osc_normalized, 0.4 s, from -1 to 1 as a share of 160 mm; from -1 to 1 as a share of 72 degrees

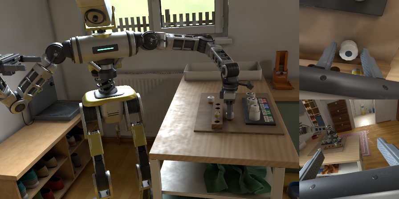R 314 -298 388, 37 93 -7, 93 -37 -1, 110. L 359 500 42, 0 0 -100, 82 -57 0, 50. Base. Camera 1417 -118 599, -91 21 -36, 26 96 -9

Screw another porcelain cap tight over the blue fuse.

[0.000, 0.000, 0.000, 0.000, 0.000, 0.000, -1.00, -0.002, 0.001, 0.002, 0.000, 0.000, 0.000, 0.55, 0.000, 0.000, 0.000]
